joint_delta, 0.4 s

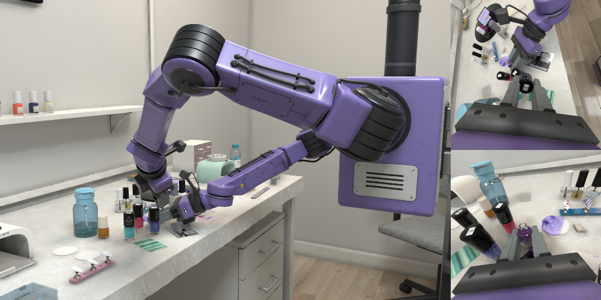R joints 66 24 82 73 -20 32 88, 699 -22 22, 84 39 -37, 42 -91 0, 26. L joints 118 30 38 92 -10 -24 73, 603 78 122, 30 -61 -73, -80 26 -54, 27. Torso joints 685. Camera -66 995 423, 46 -88 -16, -89 -46 0

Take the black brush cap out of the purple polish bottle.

R500500500500501501499491 L395659582625513820476473
